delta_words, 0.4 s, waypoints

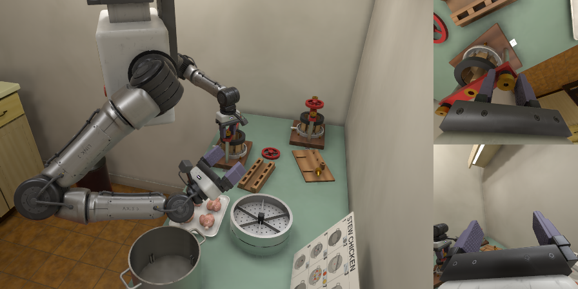R 31 500 698, 73 -49 48, 51 -9 -86, 94. L 49 744 1255, 0 100 0, -87 0 -50, 38. Base. Camera 1757, 0 54 84, 100 0 0

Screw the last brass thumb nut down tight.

L right 0 ccw 51 B500500500
